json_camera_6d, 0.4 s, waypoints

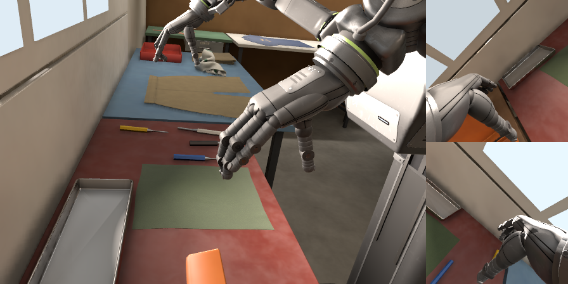R -89 -201 789, -10 90 42, -99 -4 -15, 76, tips 13 -10 103, 16 89 104, 3 67 102, -11 75 103, -23 81 89. L 63 24 371, -10 90 42, 99 4 15, 81, tips 13 10 103, 18 -89 104, 3 -90 105, -11 -90 102, -24 -88 86. Base. Camera 425, 10 -90 -42
{"right": {"position": [-0.089, -0.201, 0.789], "rotation": [0.121, 0.434, -0.893, -0.988, -0.038, -0.152], "gripper": 0.076, "thumb": [0.013, -0.010, 0.103], "index": [0.016, 0.089, 0.104], "middle": [0.003, 0.067, 0.102], "ring": [-0.011, 0.075, 0.103], "little": [-0.023, 0.081, 0.089]}, "left": {"position": [0.063, 0.024, 0.371], "rotation": [-0.121, -0.434, 0.893, 0.988, 0.038, 0.152], "gripper": 0.081, "thumb": [0.013, 0.010, 0.103], "index": [0.018, -0.089, 0.104], "middle": [0.003, -0.090, 0.105], "ring": [-0.011, -0.090, 0.102], "little": [-0.024, -0.088, 0.086]}, "base": [0.000, 0.000, 0.000]}

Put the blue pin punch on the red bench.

{"right": {"position": [-0.088, -0.201, 0.790], "rotation": [0.121, 0.433, -0.893, -0.987, -0.039, -0.153], "gripper": 0.060, "thumb": [0.013, -0.010, 0.103], "index": [0.013, 0.089, 0.104], "middle": [0.005, 0.036, 0.063], "ring": [-0.009, 0.033, 0.056], "little": [-0.018, 0.032, 0.052]}, "left": {"position": [0.063, 0.024, 0.371], "rotation": [-0.121, -0.433, 0.893, 0.987, 0.039, 0.153], "gripper": 0.081, "thumb": [0.013, 0.010, 0.103], "index": [0.018, -0.089, 0.104], "middle": [0.003, -0.090, 0.105], "ring": [-0.011, -0.090, 0.102], "little": [-0.024, -0.088, 0.086]}, "base": [0.000, 0.000, 0.000]}
